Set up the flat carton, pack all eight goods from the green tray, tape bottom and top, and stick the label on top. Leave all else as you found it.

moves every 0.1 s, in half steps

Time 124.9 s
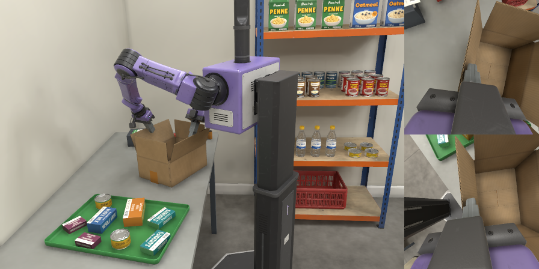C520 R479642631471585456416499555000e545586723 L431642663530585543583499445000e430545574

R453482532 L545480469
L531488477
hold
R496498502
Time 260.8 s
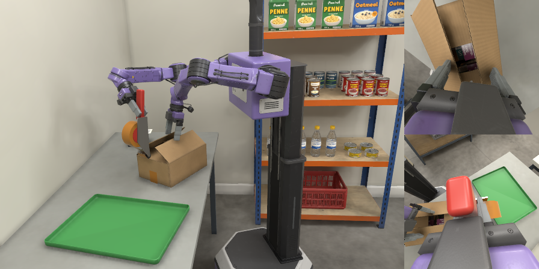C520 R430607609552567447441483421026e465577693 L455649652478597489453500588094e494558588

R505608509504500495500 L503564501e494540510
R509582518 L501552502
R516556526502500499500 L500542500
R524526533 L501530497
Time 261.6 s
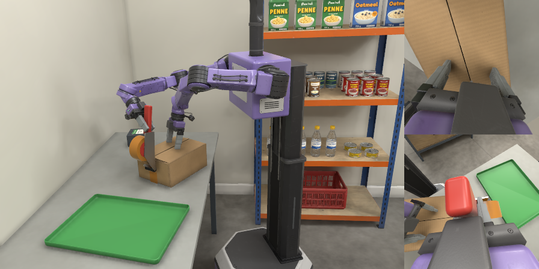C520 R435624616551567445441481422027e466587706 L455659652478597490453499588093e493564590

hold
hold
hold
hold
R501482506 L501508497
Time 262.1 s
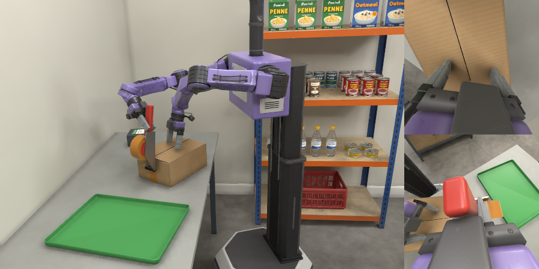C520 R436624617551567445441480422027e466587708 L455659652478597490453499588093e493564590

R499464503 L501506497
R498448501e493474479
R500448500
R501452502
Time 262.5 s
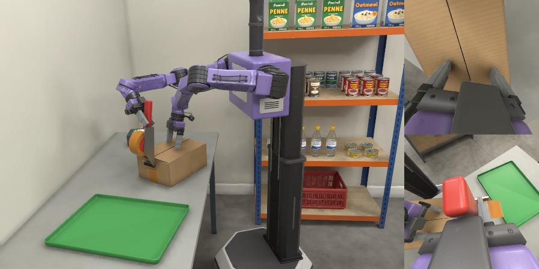C520 R436618617551567446441483421028e466584707 L455659652478597490453499588094e493564590

R500458500
R500462500504500498500
R499466498502500499500
R501476502500500500500
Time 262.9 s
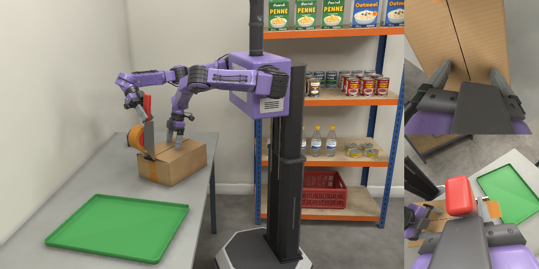C520 R435612616551567446441482421027e465581706 L455659652478597489453499588094e493564590

R504482507
R511490517
R519496526500500500500
R524502533
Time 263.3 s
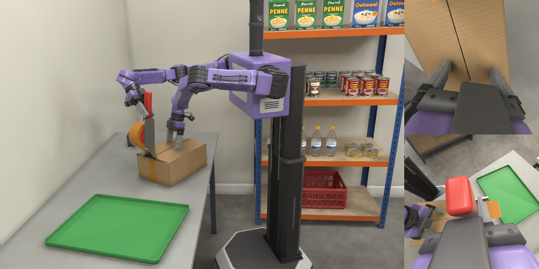C520 R437609618550567445441480422026e465581710 L455659652478597489453499588094e493564590

R525504534 L503504496
R517504523 L506492490502502499500
L513478477504504498500
L531470447510512493500e503470419
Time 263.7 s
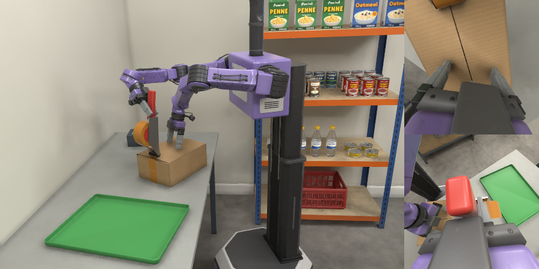C520 R440609622551567446441482422026e466581715 L456658651479597490454499589094e493563588

R499502498500500500500 L553474416515518490500e511470375
L571494390520524487500e521486339
L577510385522526486500e535500335
L565530405519522488500
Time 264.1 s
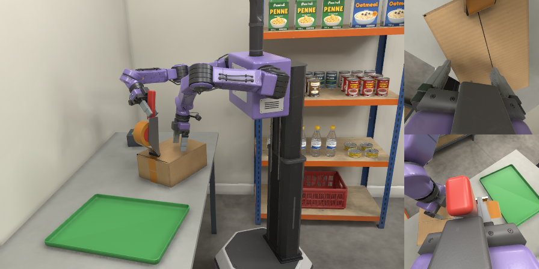C520 R440609622551567446440482422026e466581715 L464655638483599500463494593094e496559565

L547540434512514489500
L525538466
R499502503 L510528488
L502516499
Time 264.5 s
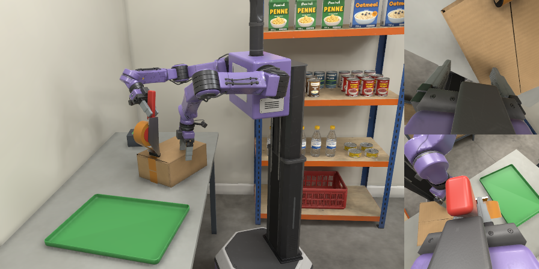C520 R440609622551567446441482422026e466581715 L472662627489599508470489595094e499563554

L500508500500500500500
hold
L500506500
hold
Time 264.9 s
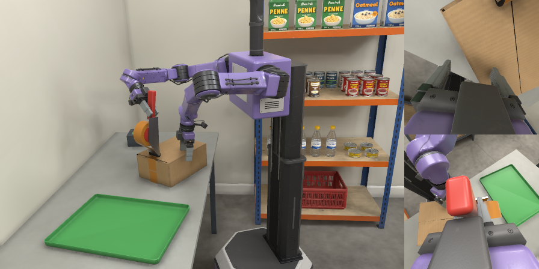C520 R440609622551567446441482422026e466581715 L472662627488599509470487595094e499563554

R504502507498500501500
R528504540492500506500e519524565 L500506500
R557508578483500511500 L500508500
R583510614477500517500
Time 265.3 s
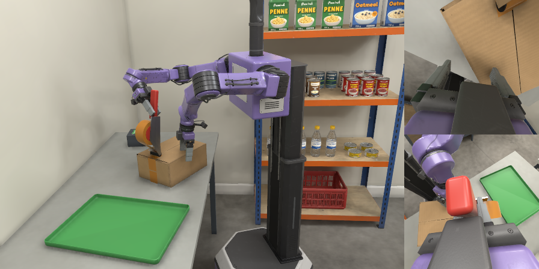C520 R444609627548566443441477423026e469584724 L472662627489599510470487595094e499563554

R596514630475500518500
R599518631475498518500
R598520629475498518500
R597524627475498518500
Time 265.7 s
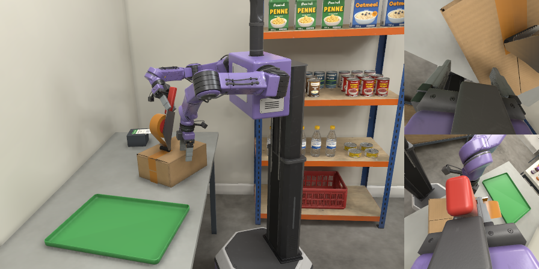C520 R460611648540561432445456429026e487586753 L472662627488599510470487595094e499563554

R598528629478498518500
R598532629478498518500
R597534627480498517500
R595538624481498515500
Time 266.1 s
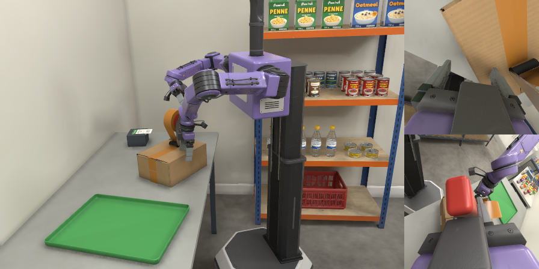C520 R476615670532552421452437439026e516572773 L472662627488599510470487595094e499563554

R594540622482498514500e642392515
R590538618484498513500
R583536610488498511500
R570526590492496506500
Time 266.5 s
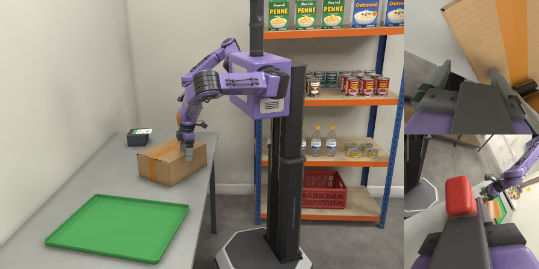C520 R491621689525543414460423450026e540555774 L472662627488599510470487595094e499563554

R554520569497496504500
R541512553499498503500
R535506545498498501500e543492491
R530500539498498501500e544502493
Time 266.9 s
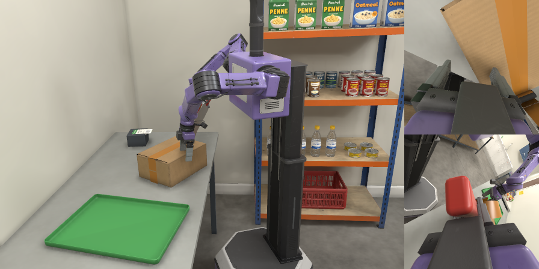C520 R499623700524540412464419453026e550551772 L472662627488599510470487595094e499563554

R525496534e546510494
R518502525e532516497
R510514515496500502500e519522501
R503530505e499530507
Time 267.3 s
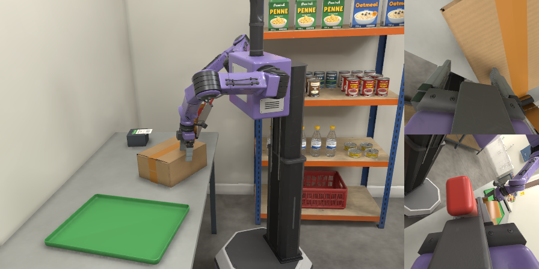C520 R503624704525541412464420453026e556553771 L472662627488599510470487595094e499563554

R495536498e497540511
R483526482e490546512
R475510470
R479500473
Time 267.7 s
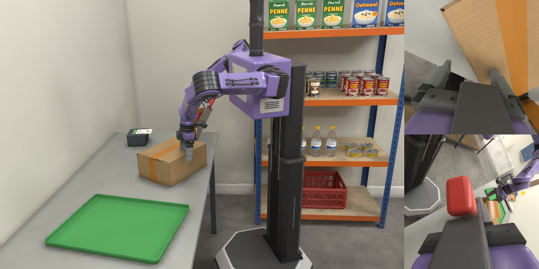C520 R501629702525540412464420453026e554560773 L472662627488599510470487595094e499563554

hold
hold
hold
R494504494
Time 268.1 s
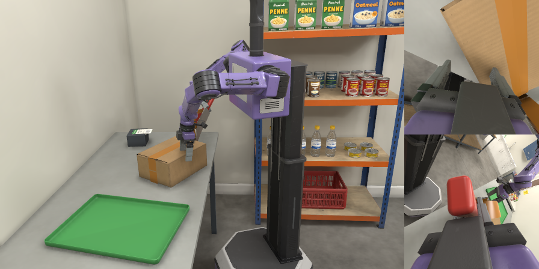C520 R501629701526542413463421451026e552561773 L472662627488599509470487595094e499563554

R494514494 L500510500
R494526494
R495534496
R495538496
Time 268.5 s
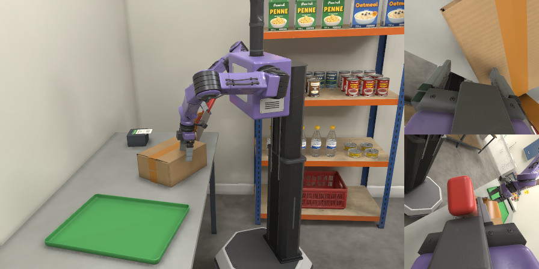C520 R500634701526542413463421451026e550562774 L472662627488599510470487595094e499563554

R494534494
R488514486498500501500
R483494477505500497500
R479478473510500493500
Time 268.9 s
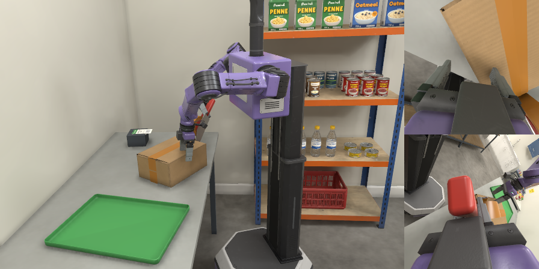C520 R499637699528545415460425447026e546564775 L472662627488599510470487595094e499563553

R477474469510502493500
R477474469510502493500
R478476471508502494500
R483482477503500496500
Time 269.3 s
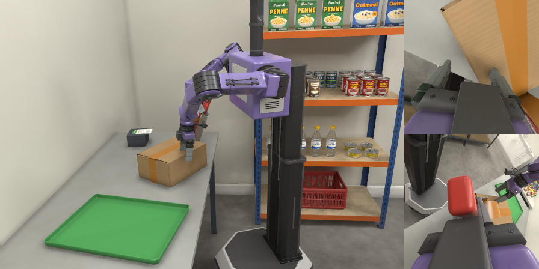C520 R496633695531552421455434439026e543563775 L472662627488599510470487595094e499563553

hold
R494494492493502504500
hold
hold
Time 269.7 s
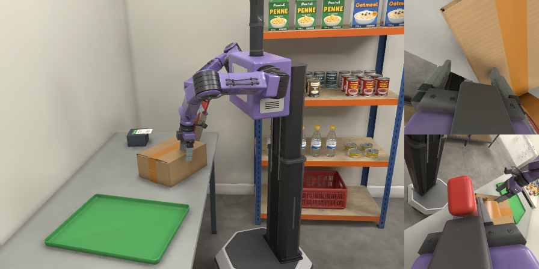C520 R496633695532553421454436439026e542564775 L472662627488599510470487595094e499563553

R518496525487500509500
R541494555481500512500e569470489
R558474580476500515500
R559450582482502514500
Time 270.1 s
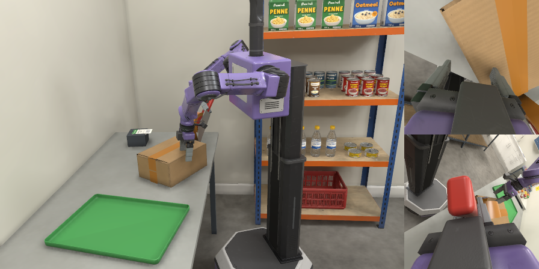C520 R502631703528547416458427445026e550560774 L472662627488599510470487595094e499563553

R538422568488508511500
R515412553498518505500 L500506500
R483424545512532496500 L500496500
R461448546525546487500e554450458 L500484500
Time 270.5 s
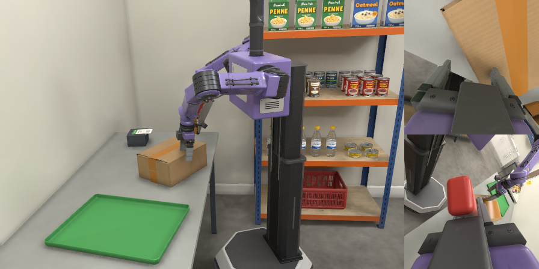C520 R504617713516549414453427450026e568552766 L472662627489599509470488595094e499563554

R447464546531556481500e536450461 L500472500
R446472547534558480500 L500464500
R450474542532554483500e538492473 L501466497
R456478537530548484500e554570492 L501470497
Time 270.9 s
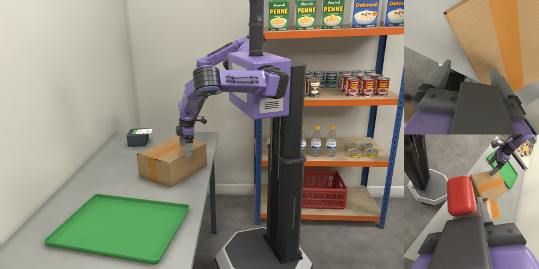C520 R495613721497565424429445456026e574544760 L472656627489599508470489595094e500559554

R455480535527548486500e554612503 L501472497
R449480541527552486500e532586506 L501466502e507486492
R438486542524560485500 L499460503
R427494534518564486500 L500458500
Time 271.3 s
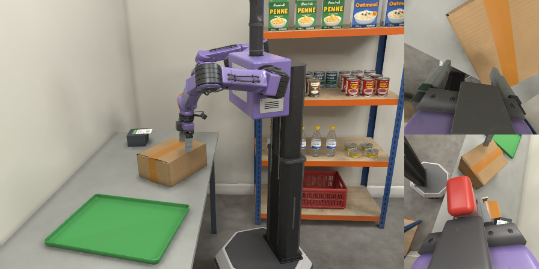C520 R486610728482577439413459474026e580557760 L472650627489599508470489595094e501556552

R415510523510564485500 L498460496
R397528519508560480500 L501458497
R388542523512552471500 L500458500
R388542532521542459500 L501456502e511478492
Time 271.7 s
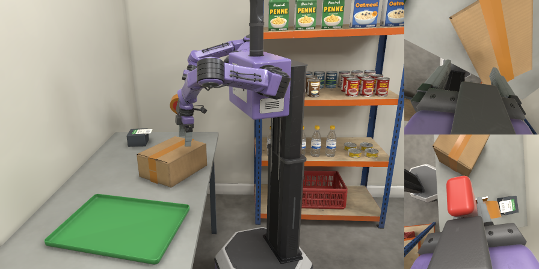C520 R470615732475585453404474503026e568552766 L472643627488599508470489595094e503552551

R400532537529534453500 L498456501e511482492
R417522540536532449500 L500452500e511482492
R434516537537534451500 L501452497
R453516536536538454500e376540514 L504450498
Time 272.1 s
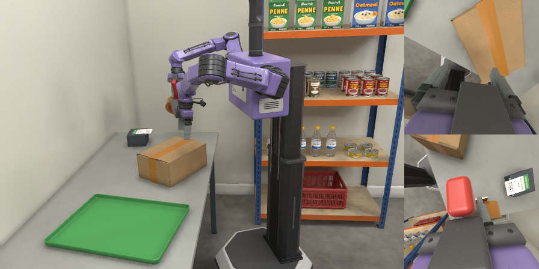C520 R456619739497597474402502521026e540548772 L472635627489599508470489595094e505548550

R467516536536542456500e397572514 L504452498
R478516536537544458500e411590511 L502452499
R486514534538548460500e418590503 L500452500
R494512531537550462500e428582497 L500452500
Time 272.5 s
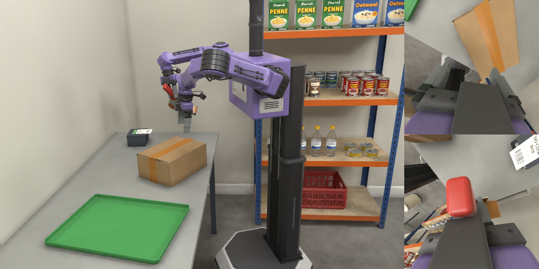C520 R452622745518598493415519549026e524561774 L472626627489599508470489595094e507544549

R501512527538550464500e435572489 L502452499
R506512524539550466500 L502452499
R510512524539550466500 L502452499
R512510523540552468500e448542482 L500452500
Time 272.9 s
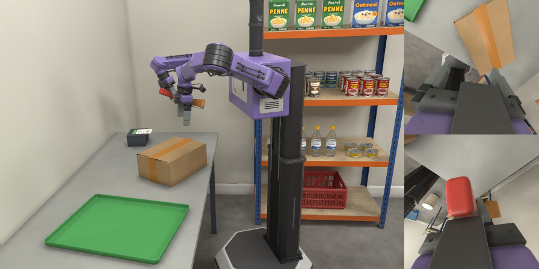C520 R453624750537593505439521576026e514572772 L472618627489599508470489595094e510540548

R511510521536548470500e454522481 L500456500e512484496
R508508516530538475500e462502484 L502464499e506492499
R508506511524530481500e470488486 L501474497e507496496
R507500510520526483500e474478489 L501478497e504498498
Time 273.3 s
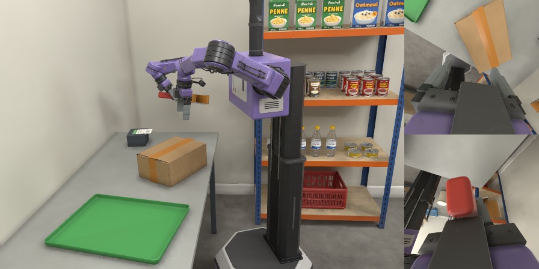C520 R454626752552585509461514591026e507574769 L472612627489599508470489595094e511538548

R506502508518522486500e476476488 L502480499e507490501
R507504510520526483500e472472485 L502476499e507488501
R509504513526534477500e463468477 L502468499
R507502514526536477500e460466476 L500468500
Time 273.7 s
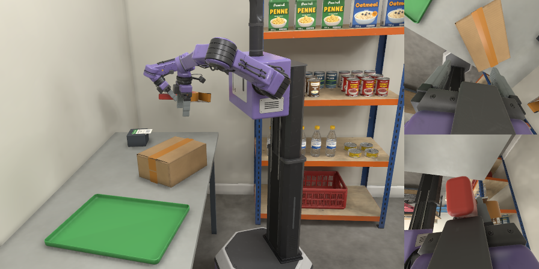C520 R456626754562578509479506597026e503570767 L472608627489599508470489595094e513536548

R506500511520526483500 L499476498
R503500505511512492500
hold
hold
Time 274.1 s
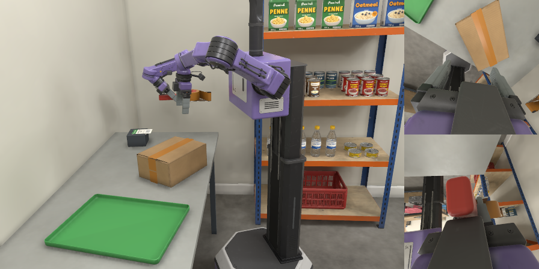C520 R456627755566574508487501599026e500567765 L472606627489599508470489595094e513535548

hold
L502500499
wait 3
R500498496 L503500496
hold
hold
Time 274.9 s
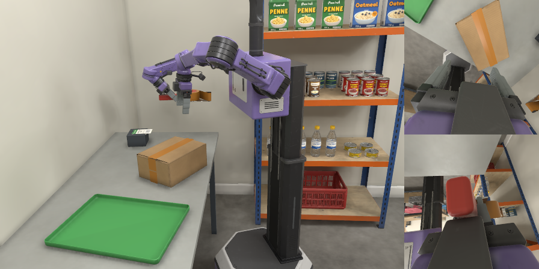C520 R456627755566575508487501599026e500567765 L472606627489599508470489595094e514535548

hold
hold
R502500499
R502504499 L500504500
R502514499e493510495 L500516500e500516500
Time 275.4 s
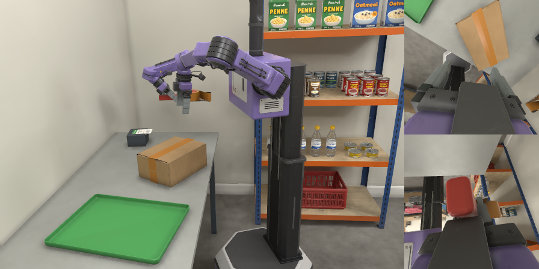C520 R456627755566575508487501599026e500567765 L472606627489599508470489595094e514535548

R501528497e493526495 L501530497e500532500
R500544500e493542495 L501546497e502548499
R499556498503500496500e493554495 L501556497e499554498
R500562500e493556495 L500564500e498556501
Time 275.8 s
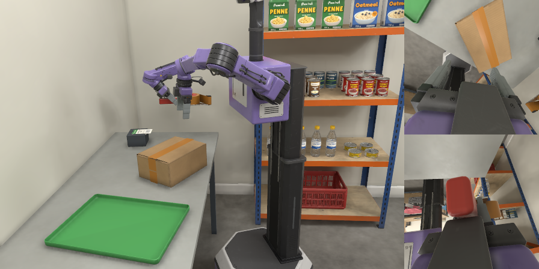C520 R456634755566574508487501599026e500573765 L472613627489599508470489595094e514542548

R502562499e493556495 L500564500e498556501
R500556500e496554497 L500558500e500556500
R501556497e496554497 L502556499e500556500
R501554497500500496500e496552497 L502554499e499556498
